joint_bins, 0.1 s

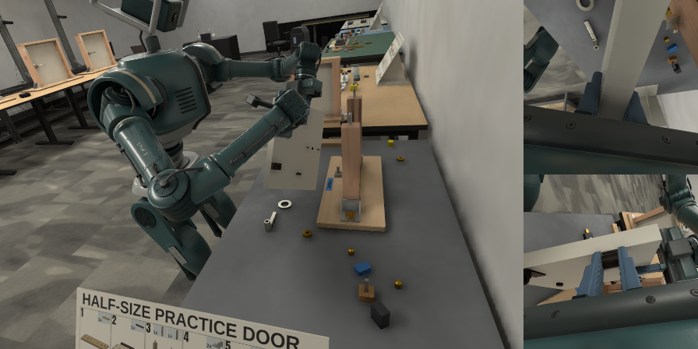R joints 58 38 -50 101 125 -79 -133, 390 -35 1088, -38 82 -42, 10 49 86, 20. L joints 72 41 -63 106 101 -84 123, 424 75 1044, -10 -50 -86, 88 -45 15, 24. Torso joints 425. Base. Camera 625 -840 1378, -32 82 -48, 95 29 -14

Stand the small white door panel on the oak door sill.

130 128 127 128 127 127 130 88 128 128 128 128 128 128 128 0 128 128 128 128
